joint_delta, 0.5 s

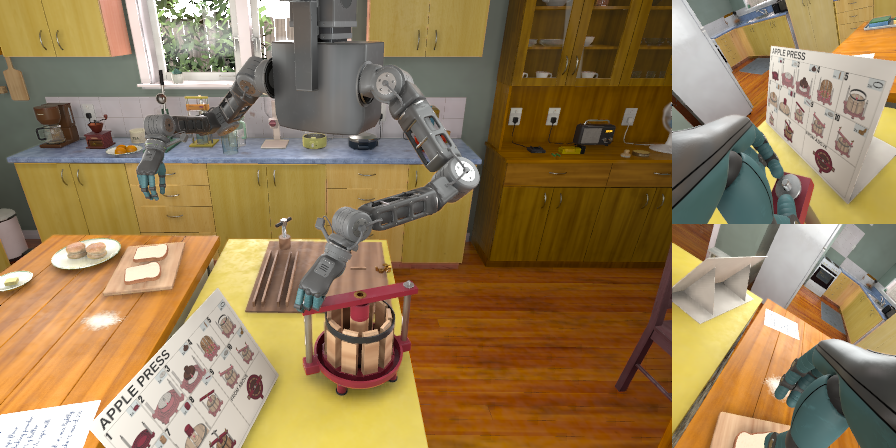R joints -33 48 28 128 61 -64 -8, 391 -398 1202, 1 1 -100, 94 34 1, 36, tips 15 22 124, 24 72 126, 6 72 125, -10 40 66. L joints 14 47 -32 101 38 -51 34, 538 261 1089, -2 -21 -98, -100 5 1, 10, tips 17 -28 107, 18 -64 108, 6 -44 67, -10 -42 59. Torso joints 738. Base. Camera 1208 697 1692, -79 -43 -44, -48 88 0

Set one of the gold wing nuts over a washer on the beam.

R500500500500500500500501t500500500i500500500m500500500r500500500 L500500500500500500500511t499507501i499492500m500500505r500501505 B500500500
